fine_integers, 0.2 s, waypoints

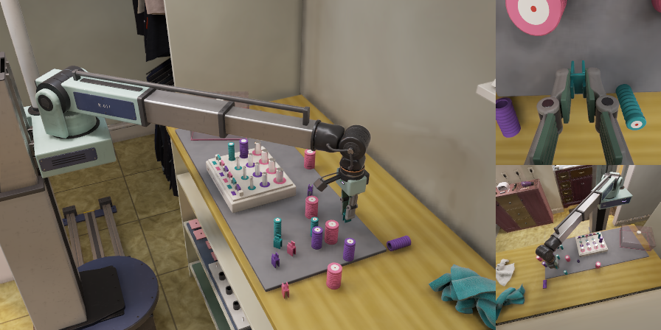R 705 -642 933, 0 0 -100, 0 100 0, 13. Base. Camera 71 -1564 1854, 29 77 -57, 93 -37 -3
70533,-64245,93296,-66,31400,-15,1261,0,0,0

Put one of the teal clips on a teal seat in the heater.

69599,-62584,98675,972,31388,-11,795,-1,-14,0
